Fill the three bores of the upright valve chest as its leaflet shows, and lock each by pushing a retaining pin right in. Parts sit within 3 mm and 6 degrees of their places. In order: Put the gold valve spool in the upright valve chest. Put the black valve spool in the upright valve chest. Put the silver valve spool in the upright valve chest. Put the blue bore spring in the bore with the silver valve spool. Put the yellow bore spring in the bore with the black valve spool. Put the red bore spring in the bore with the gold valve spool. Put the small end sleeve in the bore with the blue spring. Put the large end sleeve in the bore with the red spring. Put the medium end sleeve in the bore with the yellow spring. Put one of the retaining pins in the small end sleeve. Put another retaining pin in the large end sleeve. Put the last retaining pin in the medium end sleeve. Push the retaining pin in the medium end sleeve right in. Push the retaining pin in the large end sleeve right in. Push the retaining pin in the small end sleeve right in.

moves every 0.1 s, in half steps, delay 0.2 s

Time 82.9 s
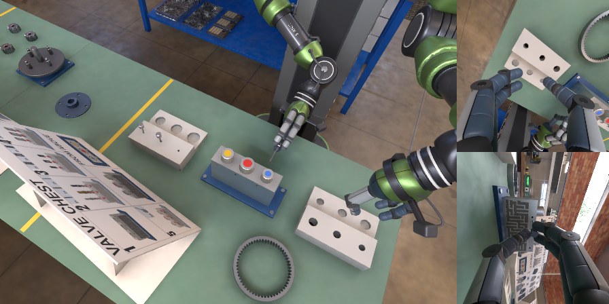C558 R540638346452494413519402497002t500489646i512508647m488508647e525585456 L575620298503600499400503499033t500525646i512476647m488476647e614582380

R485496478
R489498485
R493498491
hold
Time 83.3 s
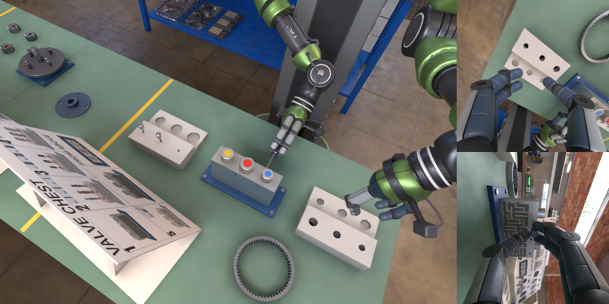C558 R537637341452495413517402496002t500489646i512508647m488508647e526585455 L575620298503600499400503499033t500525646i512476647m488476647e614582380

hold
hold
hold
R493498491
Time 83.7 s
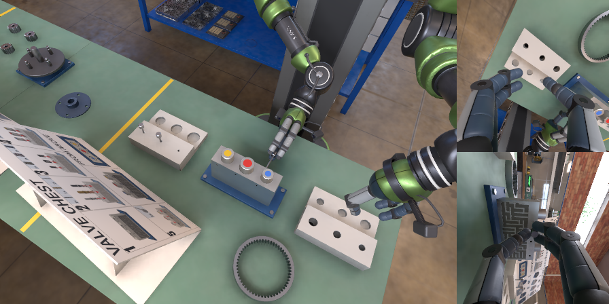C558 R537637340452495413517402496002t500489646i512508647m488508647e526585454 L575620298503600499400503499033t500525646i512476647m488476647e614582380

R485498478
R479498467
R478500465
R481500468
R485500474
